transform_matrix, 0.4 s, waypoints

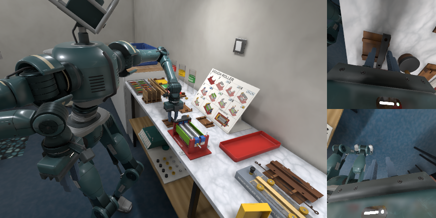R 270 -346 174, 0 1 -100, 26 -96 -1, 25. L 314 329 23, 0 0 -100, 67 75 0, 31. Base. Camera 623 -551 597, -34 81 -48, 91 41 4
right matrix: 0.965 0.262 0.003 0.270 0.262 -0.965 0.012 -0.346 0.006 -0.010 -1.000 0.174; gripper: 0.025
left matrix: -0.745 0.667 0.003 0.314 0.667 0.745 -0.001 0.329 -0.003 0.001 -1.000 0.023; gripper: 0.031
base: 0.000 0.000 0.000

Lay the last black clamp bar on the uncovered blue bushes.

left matrix: -0.745 0.667 0.004 0.314 0.667 0.745 -0.002 0.329 -0.004 0.001 -1.000 0.023; gripper: 0.000
